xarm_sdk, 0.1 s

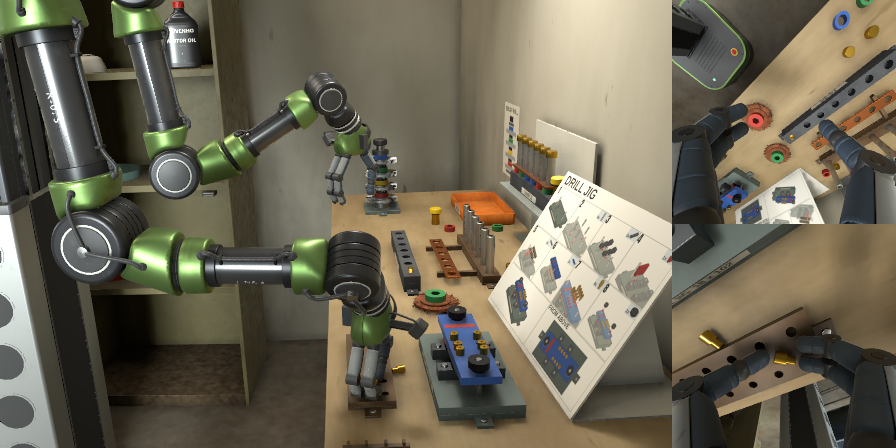R 475 -201 15, 0 0 -100, -40 -92 0, 27, tips 0 -23 129, 12 20 130, -12 22 131. L 482 297 201, 0 0 -100, 77 64 0, 78, tips 0 48 146, 12 -47 147, -12 -47 147. Base. Camera 410 -1038 531, 2 96 -29, 100 -3 -4
right.set_servo_cartesian([474.6, -201.5, 14.9, 179.8, 0.0, -23.7])
right.set_gripper_position(180)
right.move_thumb(0.0, -22.8, 129.1)
right.move_index(11.5, 20.4, 130.5)
right.move_middle(-11.5, 21.6, 131.1)
left.set_servo_cartesian([481.8, 297.1, 200.7, 179.9, 0.2, 129.8])
left.set_gripper_position(527)
left.move_thumb(0.0, 48.1, 145.7)
left.move_index(11.5, -47.3, 146.6)
left.move_middle(-11.5, -47.1, 146.5)
base.move(0.0, 0.0, 0.0)

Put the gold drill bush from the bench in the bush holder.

right.set_servo_cartesian([474.7, -201.2, 16.6, 179.8, 0.0, -23.7])
right.set_gripper_position(181)
right.move_thumb(0.0, -22.0, 129.0)
right.move_index(11.5, 20.9, 130.5)
right.move_middle(-11.5, 21.5, 131.0)
left.set_servo_cartesian([481.8, 297.0, 200.7, 179.9, 0.2, 129.8])
left.set_gripper_position(531)
left.move_thumb(0.0, 48.0, 145.8)
left.move_middle(-11.5, -47.5, 146.5)
base.move(0.2, 0.0, 0.0)
